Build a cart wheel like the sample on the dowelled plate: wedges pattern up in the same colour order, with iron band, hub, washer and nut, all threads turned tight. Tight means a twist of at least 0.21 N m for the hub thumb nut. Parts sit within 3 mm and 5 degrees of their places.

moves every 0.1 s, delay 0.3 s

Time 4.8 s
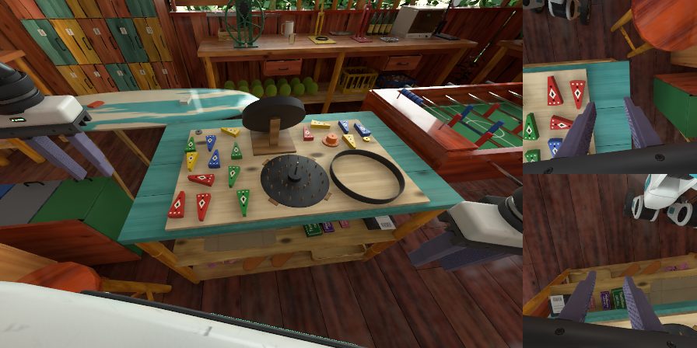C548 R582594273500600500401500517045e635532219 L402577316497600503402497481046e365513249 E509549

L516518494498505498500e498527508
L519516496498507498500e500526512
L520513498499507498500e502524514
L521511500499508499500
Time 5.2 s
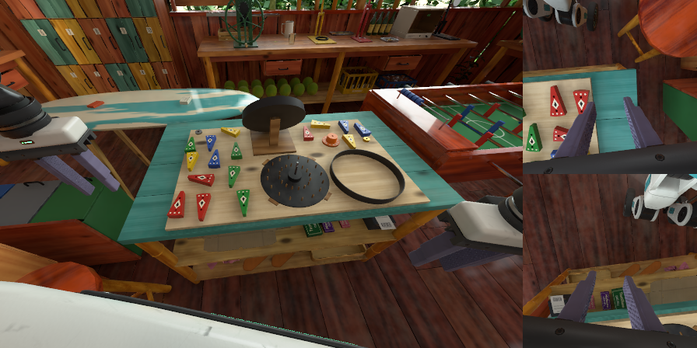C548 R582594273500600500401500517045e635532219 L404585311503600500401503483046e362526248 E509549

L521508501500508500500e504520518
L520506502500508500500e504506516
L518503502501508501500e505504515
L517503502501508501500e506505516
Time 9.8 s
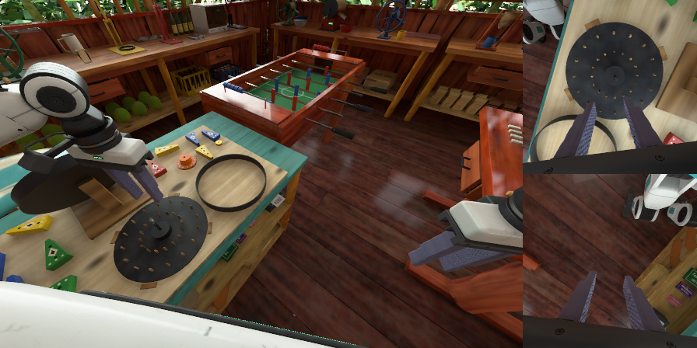C548 R582593273500600500401500517045e634532219 L426593312500600500401500517046e368543267 E509549

L474496491500494500500
L461493485500491500500
L453491482500488500500
L450491481500487500500
L449491481500488500500
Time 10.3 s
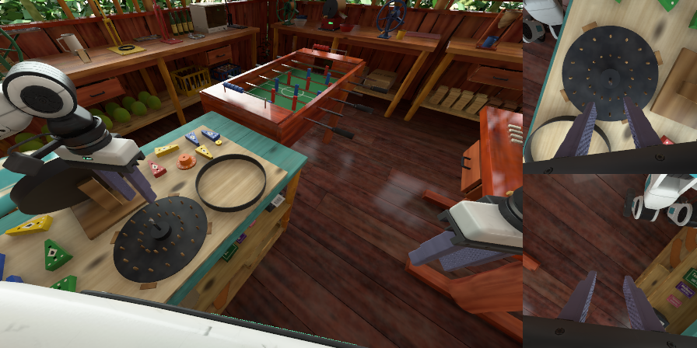C548 R582593273500600500401500517045e634532219 L421593310500600500401500512046e366539261 E509549

L449491482500488500500
L449491482500487500500e505479457
L449491482500487500500e506487462
L449491481499488501500e507488468
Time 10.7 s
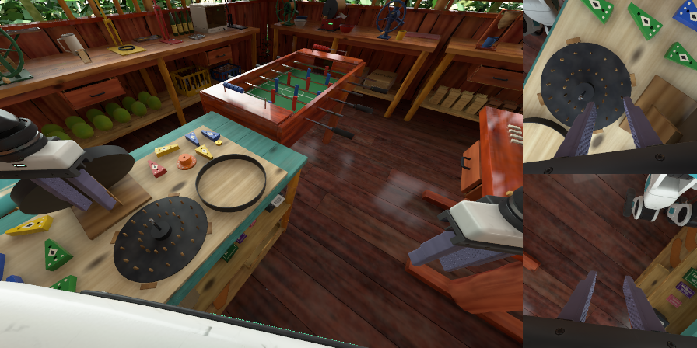C548 R582593273500600500401500517045e635532219 L399589302500600500400500494046e361525237 E509549

L449491481499488501500e508487474
L449492481500488501500e507492479
L449492482500488500500
L449491482500487500500
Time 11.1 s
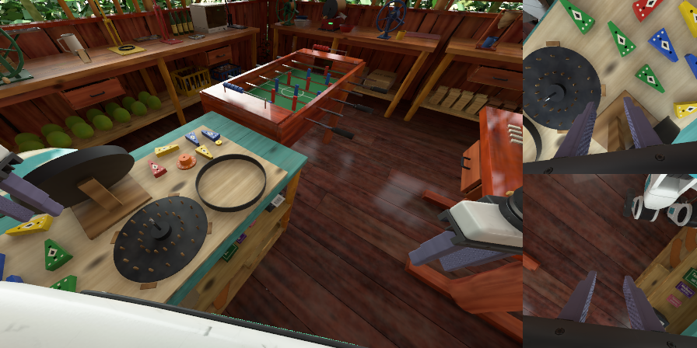C548 R582593273500600500401500517045e635532219 L377585294501600500403501475046e364517220 E509549

L449491485500487501500
L450491491499488501500
L459493512499490501500
L470495535500493501500
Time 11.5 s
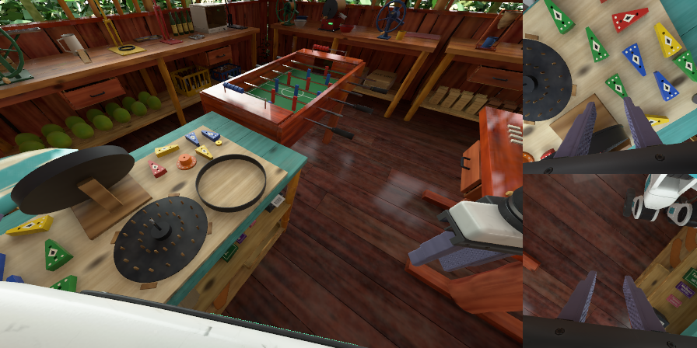C548 R582593273500600500401500517045e635532219 L354581286501600501410501457046e367514212 E509549

L484498550500496502500
L496500555
L501500557
L501501557
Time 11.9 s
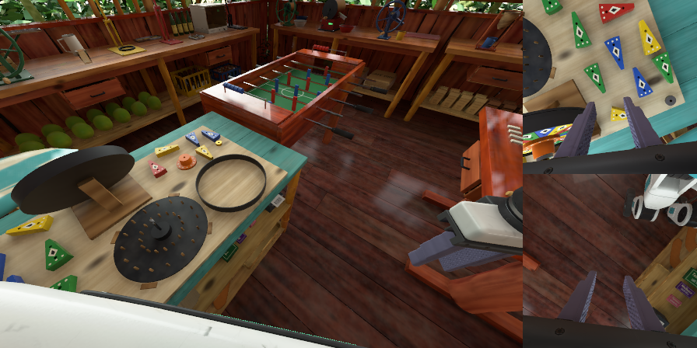C548 R582593273500600500401500517045e635532219 L336578291501600500417501444046e364516221 E509549

L501502556
L501503553
L503501544
L502497531
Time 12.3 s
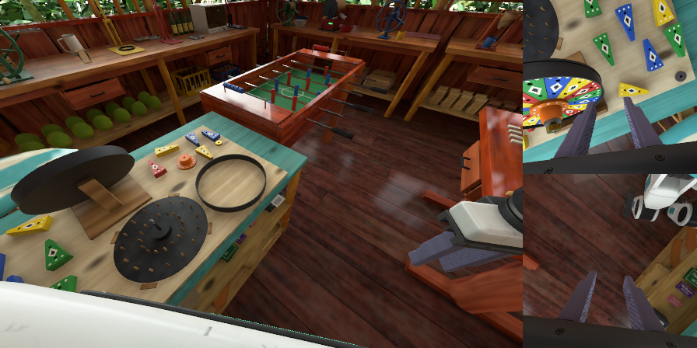C548 R582593273500600500401500517045e635532219 L335577315500600500418500443046e362530247 E509549

L500497516
hold
L499500502
L499499501500500500500
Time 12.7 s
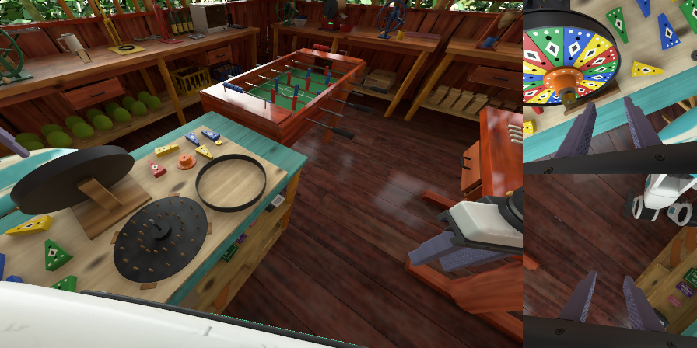C548 R582593273500600500401500517045e634532219 L336578332501600500418501443046e371539273 E509549

L500499501
hold
L499502498
L496508489500499500500
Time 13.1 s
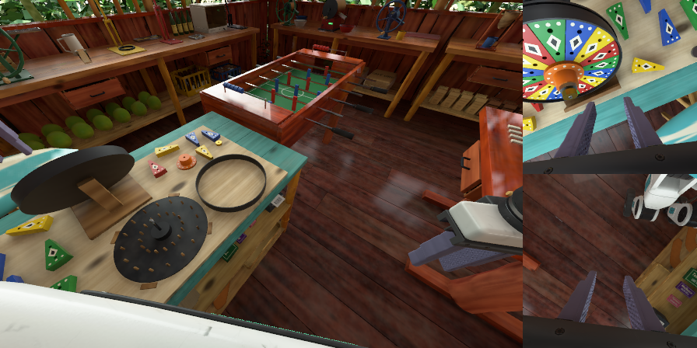C548 R582593273500600500401500517045e635532219 L336578334500600500418500443046e372539275 E509549

L492515478500497500500e483504466
L488523468501495500500e476494448
L487528460501494500500
L487530457500494499500e484464442
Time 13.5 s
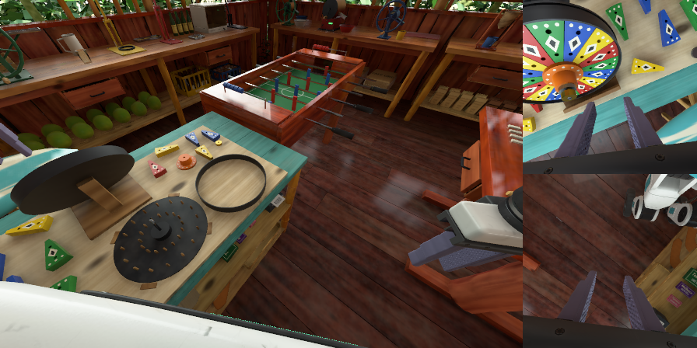C548 R582594273500600500401500517045e634532219 L335579332500600500418500442046e371540273 E509549

L487530456500494499500e493460454
L486531456500493499500
L486531455500493499500
L486531456501494499500
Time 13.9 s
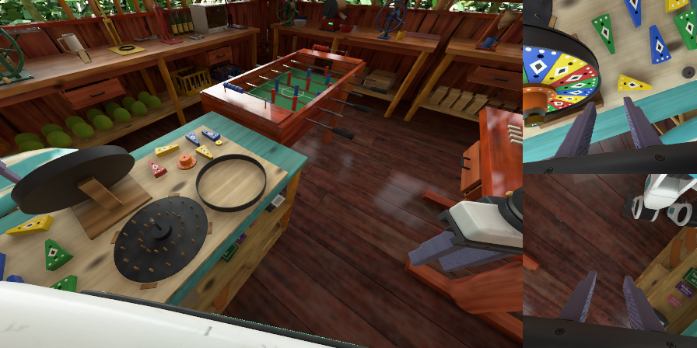C548 R582593273500600500401500517045e635532219 L330591316499600500423499436046e362531249 E509549

L485531456500494499500
L485531456500494500500
L486530458500494500500
L490528467499495500500
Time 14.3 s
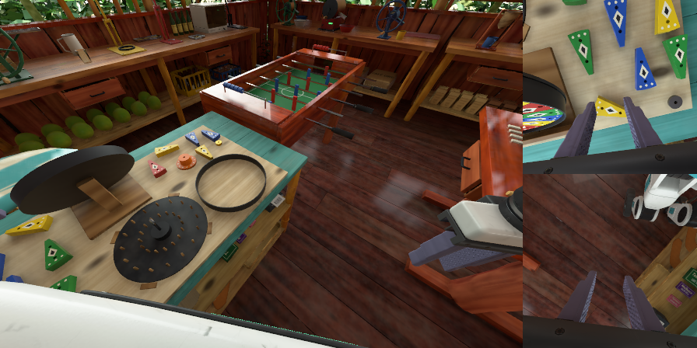C548 R582593273500600500401500517045e635532219 L323605297500600500430500429046e362519235 E509549

L493524479499497500500
L497515491
L499505498
hold
